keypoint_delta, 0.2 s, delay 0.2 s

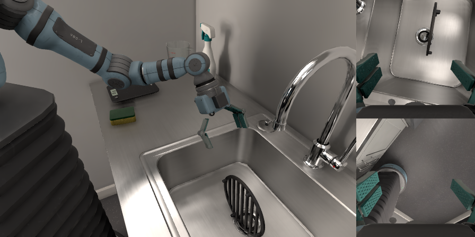R -151 299 -186, 0 100 0, -36 0 -93, 120. L 124 445 490, 35 85 -39, -83 9 -55, 120. Camera 686, -3 60 80, 100 5 0

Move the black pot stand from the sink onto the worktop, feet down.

R500500500500500501500500501 L504495448490502504503496481
